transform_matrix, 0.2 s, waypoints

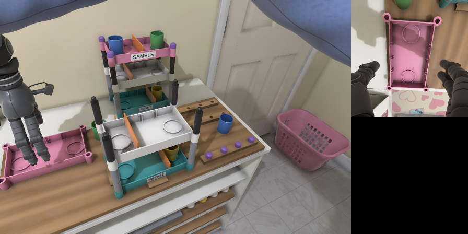R 941 55 113, -1 -1 -100, -93 37 0, 139, tips 0 -82 177, 15 79 179, -15 80 178. Base. Camera 383 116 577, 48 -58 -66, -74 -67 6
matrix: -0.366 -0.931 -0.008 0.941 -0.930 0.366 -0.011 0.055 0.013 0.004 -1.000 0.113; gripper: 0.139; thumb: 0.000 -0.082 0.177; index: 0.015 0.079 0.179; middle: -0.015 0.080 0.178
base: 0.000 0.000 0.000

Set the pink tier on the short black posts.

matrix: -0.367 -0.930 -0.006 0.940 -0.930 0.367 -0.006 0.055 0.008 0.003 -1.000 0.087; gripper: 0.138; thumb: 0.000 -0.081 0.177
